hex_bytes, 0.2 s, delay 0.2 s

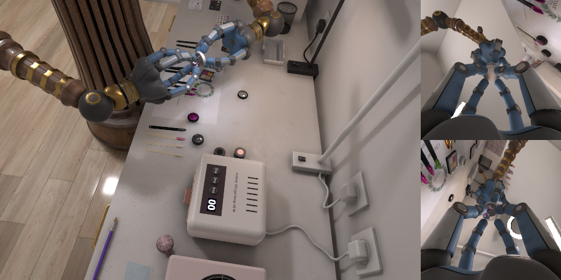R -27 535 606, 79 0 61, 20 -94 -26, 32, tips 0 -26 180, 26 0 179, 0 25 179, -25 0 179. L 20 533 644, -79 1 -62, 7 100 -7, 26, tips 0 24 177, 24 0 177, -1 -22 177, -25 1 177. Camera 1442, 6 84 54, 100 -7 0

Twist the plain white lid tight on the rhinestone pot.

800800800800800800D638008008007F27FA7FC800800800800800800800800800800800800F16800800800800800800800800800800800800
